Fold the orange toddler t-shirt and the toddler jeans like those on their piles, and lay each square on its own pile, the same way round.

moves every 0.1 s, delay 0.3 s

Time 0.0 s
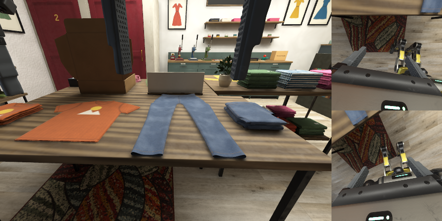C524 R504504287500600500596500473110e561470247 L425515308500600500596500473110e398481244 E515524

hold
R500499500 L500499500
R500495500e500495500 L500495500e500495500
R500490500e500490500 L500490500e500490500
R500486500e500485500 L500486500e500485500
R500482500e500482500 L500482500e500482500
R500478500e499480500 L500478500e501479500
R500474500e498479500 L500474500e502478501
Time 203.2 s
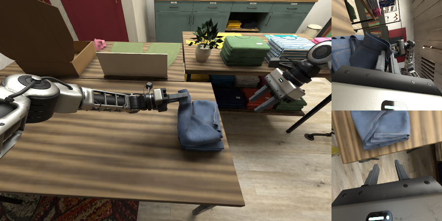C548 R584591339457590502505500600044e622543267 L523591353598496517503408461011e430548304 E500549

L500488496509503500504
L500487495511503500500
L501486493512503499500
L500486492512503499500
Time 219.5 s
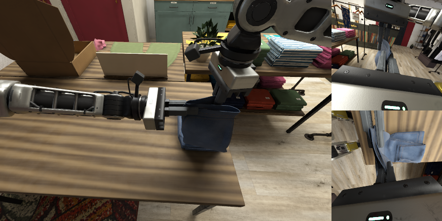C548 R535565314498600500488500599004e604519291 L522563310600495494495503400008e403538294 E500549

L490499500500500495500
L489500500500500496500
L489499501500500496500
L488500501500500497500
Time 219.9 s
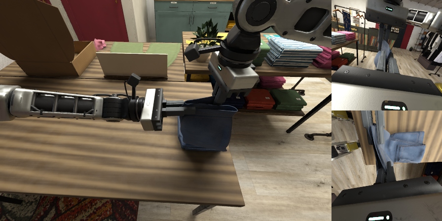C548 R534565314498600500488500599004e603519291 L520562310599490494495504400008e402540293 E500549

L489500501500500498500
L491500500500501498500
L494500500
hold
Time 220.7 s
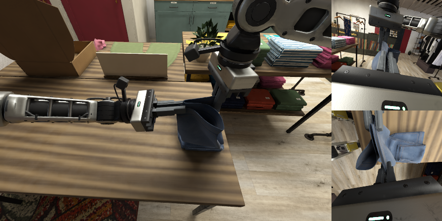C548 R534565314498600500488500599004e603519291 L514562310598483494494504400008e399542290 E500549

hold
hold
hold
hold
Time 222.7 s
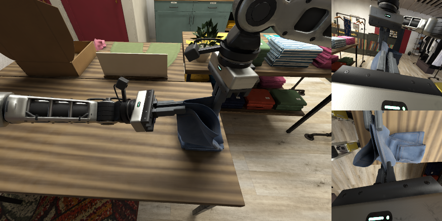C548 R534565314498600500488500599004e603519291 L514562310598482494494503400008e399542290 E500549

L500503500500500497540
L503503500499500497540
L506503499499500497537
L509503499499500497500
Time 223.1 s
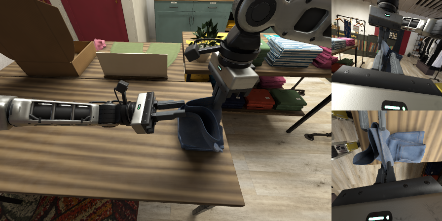C548 R535565314499600500488500599004e603519291 L514563310598479494495504400037e399544290 E500549

L512503499499500497500
L515502499
L516502500500500498500
L515502500500500497500
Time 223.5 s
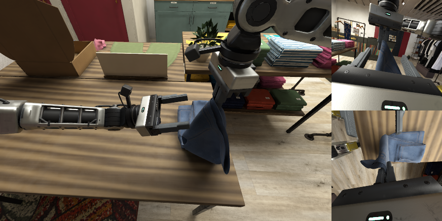C548 R535565314499600500488500599004e604519291 L517564310596474494495502400085e402548290 E500549

L514502499
L513501499499500498500
L511502499
L506501500
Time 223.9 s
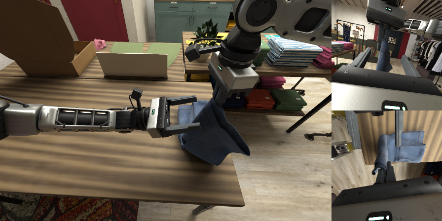C548 R535565314499600500488500599004e604519291 L524565310595471494495502400085e407553292 E500549

L502500500
hold
hold
hold
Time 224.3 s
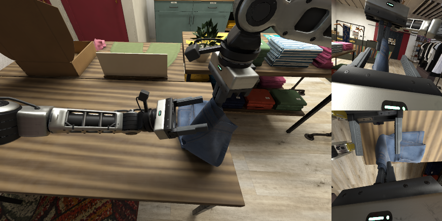C548 R535565314499600500488500599004e603519291 L527566309595469494495501400085e411555293 E500549

hold
hold
hold
hold
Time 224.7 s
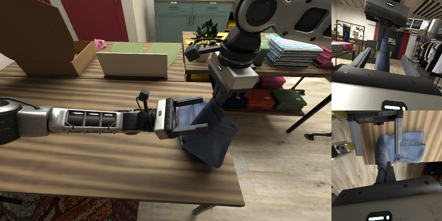C548 R535565314499600500488500599004e603519291 L527566309595469494495502400085e411556294 E500549

hold
hold
hold
hold
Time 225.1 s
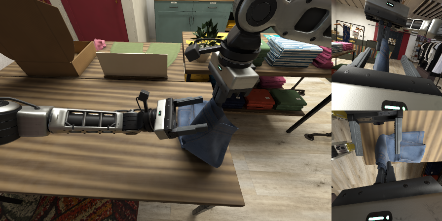C548 R535565314499600500488500599004e604519291 L527566309595469494495501400085e411555294 E500549

hold
hold
L500505500500500502500
L500511500500500505500
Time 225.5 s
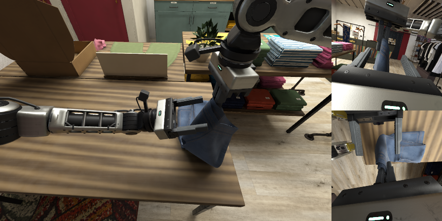C548 R535565314499600500488500599004e604519291 L527566309595469494495502400085e411555294 E500549

L501517500500500508500e500494503
L501520500500500509500e501493504
Re501497499 L501522500500500510500
L501523500500499511500
L501522499500500510500
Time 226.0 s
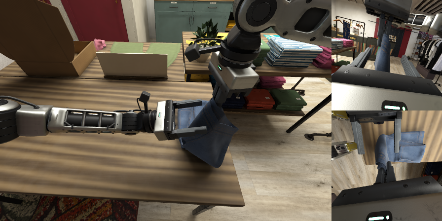C548 R535565314499600500488500599004e604519291 L528570309597476494495501400085e411554294 E500549

L500521499500500509500
L500518500500500508500
L500513500500500507500
L501507500
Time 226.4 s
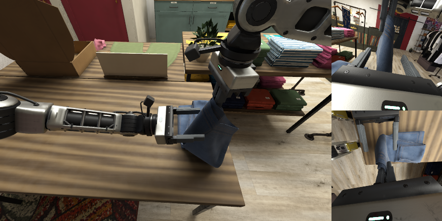C548 R535565314499600500488500599004e604518291 L528579309599490495495500400085e411552295 E500549

hold
hold
hold
L499500500500500500497
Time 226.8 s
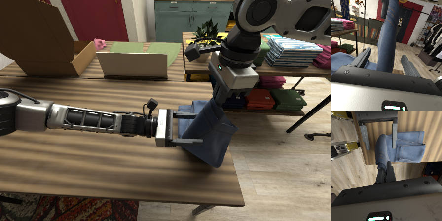C548 R535565314499600500488500599004e604518291 L528585309600500495495500400085e412551296 E500549

hold
L500500499
L500500499500500500497
hold
L500500500500500500497
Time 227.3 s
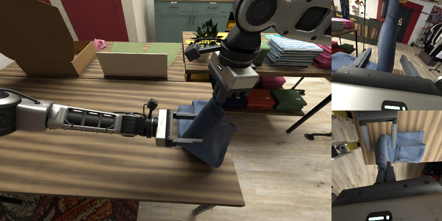C548 R535565314499600500488500599004e604518291 L528585309600500495495500400082e412551296 E500549

hold
L500500500500500500497
hold
L500500500500500500497
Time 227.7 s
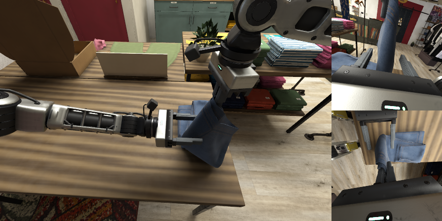C548 R535565314499600500488500599004e604518291 L528585309600500495495500400076e412551296 E500549

hold
L500500500500500500497
hold
L500500500500500500497
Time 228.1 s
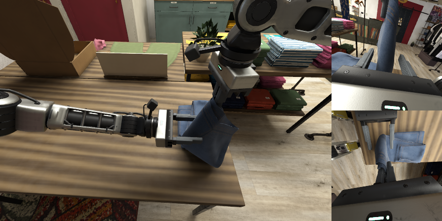C548 R535565314499600500488500599004e604518291 L528585309600500495495500400070e412551296 E500549

hold
L500500500500500500497
hold
L500500500500500500497
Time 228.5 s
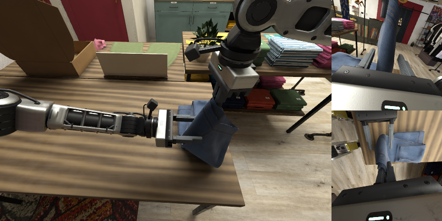C548 R535565314499600500488500599004e604518291 L528585309600500495495500400064e412551296 E500549

hold
L500500500500500500497
hold
L500500500500500500497
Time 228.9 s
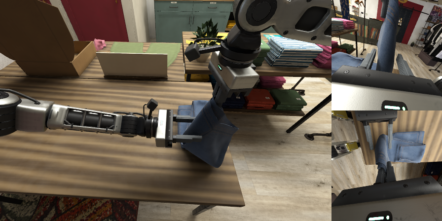C548 R535565314499600500488500599004e604518291 L528585309600500495495500400058e412551296 E500549

hold
L500500500500500500497
hold
L500500500500500500497
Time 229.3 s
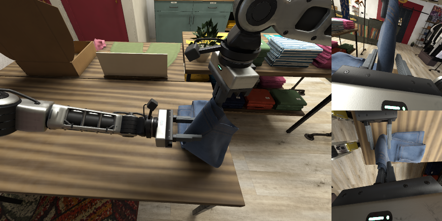C548 R535565314499600500488500599004e604518291 L528585309600500495495500400052e412551296 E500549

hold
L500500500500500500497
hold
L500500500500500500497
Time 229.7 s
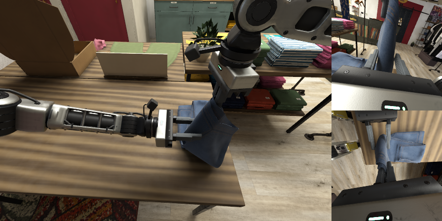C548 R535565314499600500488500599004e604518291 L528585309600500495495500400046e412551296 E500549

hold
L500500500500500500497
hold
L500500500500500500497
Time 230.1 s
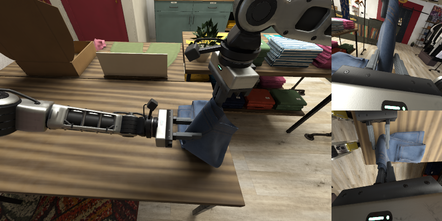C548 R535565314499600500488500599004e604518291 L528585309600500495495500400040e412551296 E500549

hold
L500500500500500500497
hold
L500500500500500500497
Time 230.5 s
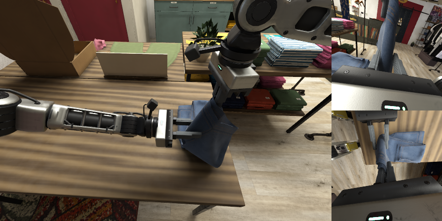C548 R535565314499600500488500599004e604518291 L528585309600500495495500400034e412551296 E500549

hold
L500500500500500500497
hold
L500500500500500500497
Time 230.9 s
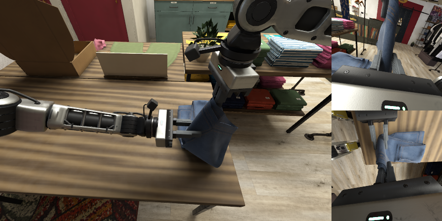C548 R535565314499600500488500599004e604518291 L528585309600500495495500400028e412551296 E500549

hold
L500500500500500500497
hold
L500500500500500500497
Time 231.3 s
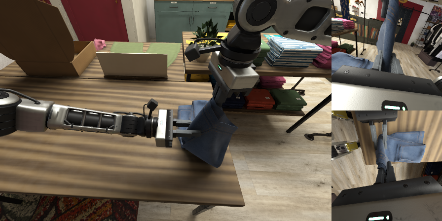C548 R535565314499600500488500599004e604518291 L528585309600500495495500400022e412551296 E500549

hold
L500500500500500500497
hold
L500500500500500500497
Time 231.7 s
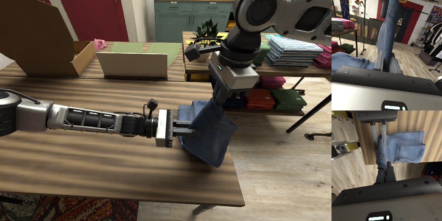C548 R535565314499600500488500599004e604518291 L528585309600500495495500400016e412551296 E500549

hold
L500500500500500500497
hold
hold
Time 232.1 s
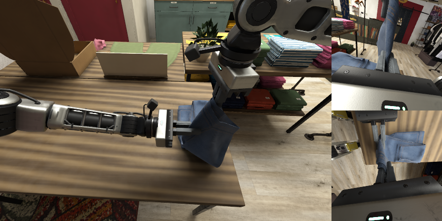C548 R535565314499600500488500599004e604518291 L528585309600500495495500400010e412551296 E500549

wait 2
R500499502500500500533
R500499504500500501500
R501500505
R502501505
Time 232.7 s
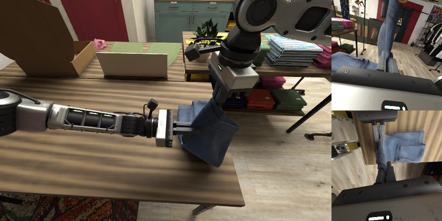C548 R535565314499600500488500599004e604518291 L528585309600500495495500400006e412551296 E500549

R502500504500500502500 L500499500
R502499502499501504500
R506496500499501507500
R510494499499501510500
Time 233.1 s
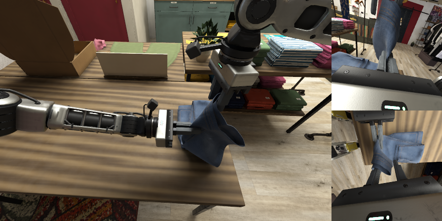C548 R535565316498600500488500599037e604519291 L528586309600500495495500400006e412551296 E500549

R513493498499502511500
R514493497499502511500
R513495497499502511500
R511498496499502511500
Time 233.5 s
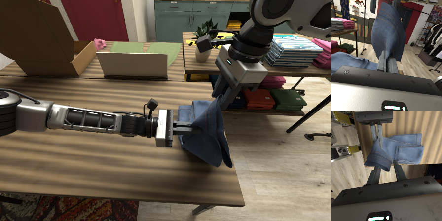C548 R538564316488599499489500599037e609520286 L528585309600500495495500400006e412551296 E500549

R510500495499502511500
R509501493499502510500
R508501493499502509500
R506501493499502508500
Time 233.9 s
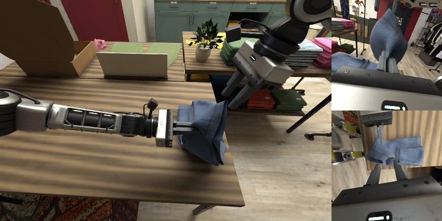C548 R543561315471596498492500600037e618524276 L528585309600500495495500400006e412551296 E500549

R505501494500502507500
R504501494500501505500
R502501497500500503500
hold
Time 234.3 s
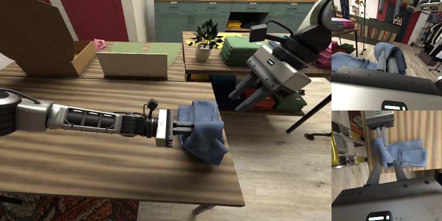C548 R547562312458591498495500600037e623526267 L528585309600500495495500400006e412551296 E500549

R500500500
hold
hold
hold
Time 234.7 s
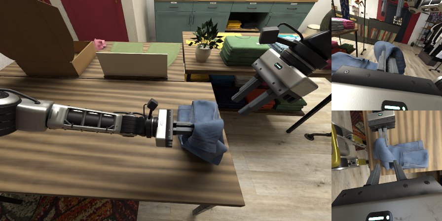C548 R548562311453588499496500600037e625527263 L528585309600500495495500400006e412551296 E500549

hold
hold
hold
hold
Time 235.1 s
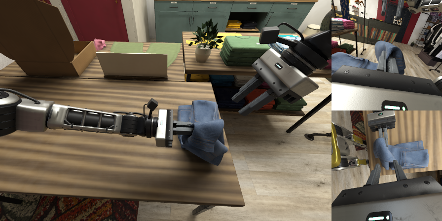C548 R548562311453588498496500600037e625527263 L528585309600500495495500400006e412551296 E500549

hold
hold
hold
hold
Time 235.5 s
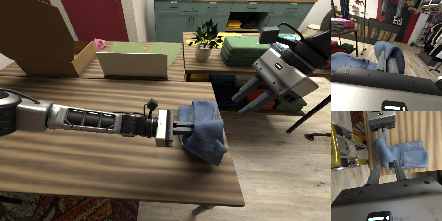C548 R548562311453588498496500600037e625527263 L528585309600500495495500400006e412551296 E500549

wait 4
R500501501500501500500
R500502505502502501500
R500504511504502501500
R501505517507503502500
R502506523510504502500
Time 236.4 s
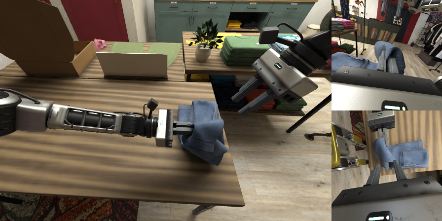C548 R548562311453588499497499600037e625527263 L528585309600500495495500400006e412551296 E500549

R504508528512505502500
R505509533515505503500e502500496
R508509537518505503500
R511507540520505501500
